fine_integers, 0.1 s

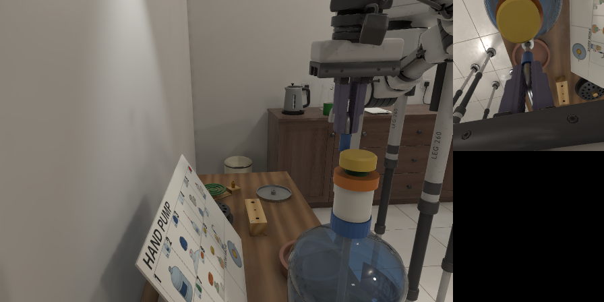R 738 307 401, -3 -4 -100, 90 -44 -1, 9. Base. Camera 1105 607 504, -45 -84 -31, -88 48 -2
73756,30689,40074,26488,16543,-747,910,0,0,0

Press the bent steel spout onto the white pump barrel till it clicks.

73769,30590,39073,26492,16534,-748,17,6,-15,2
